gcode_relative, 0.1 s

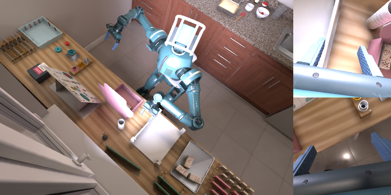R 373 -397 271, 55 1 -83, 1 -100 0, 110. L 441 242 156, 51 16 -85, 31 -95 0, 66. Base. Camera 816 514 1357, -35 -30 -89, -82 56 14

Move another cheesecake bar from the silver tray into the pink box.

T2 G91 G1 X-6.0 Y21.7 Z5.7 A-0.4 B0.1 C0.4 S65.6
